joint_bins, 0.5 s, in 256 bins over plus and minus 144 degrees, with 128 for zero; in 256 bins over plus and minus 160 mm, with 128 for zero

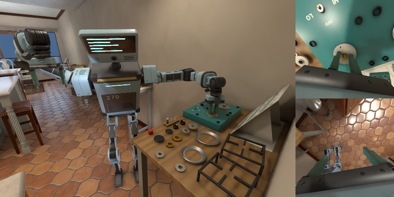R joints 8 123 57 107 -49 107 -134, 375 -324 1196, 0 0 -100, 0 -100 0, 110. L joints 53 93 -24 89 93 -90 -13, 397 625 924, 0 0 -100, 18 98 0, 27. Torso joints 383. Base. Camera 1112 23 1343, -92 19 -35, 21 98 -2

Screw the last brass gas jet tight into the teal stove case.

128 128 128 128 128 128 128 255 127 128 129 128 128 128 159 0 128 128 128 128
